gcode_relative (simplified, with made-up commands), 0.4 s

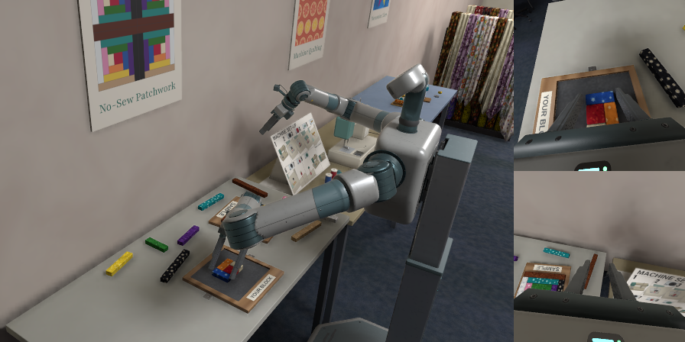R 695 -238 313, 57 0 -82, -1 -100 0, 45. L 500 413 38, 3 61 -79, 100 -5 0, 79. Base. Camera -167 1520 1106, 40 -79 -46, -87 -48 7

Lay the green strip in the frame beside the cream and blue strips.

T2 G91 G1 X0.7 Y0.6 Z11.9 A0.0 B0.0 C0.0 S76.6
